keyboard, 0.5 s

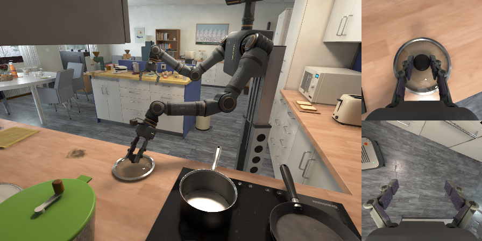R -228 288 1312, -23 95 -21, -97 -22 7, 106. L -190 460 659, -40 77 -50, -78 0 63, 39. Camera 1428, 1 40 92, 100 -3 0

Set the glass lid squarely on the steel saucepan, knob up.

L> d31 r83 s23 q7 x10
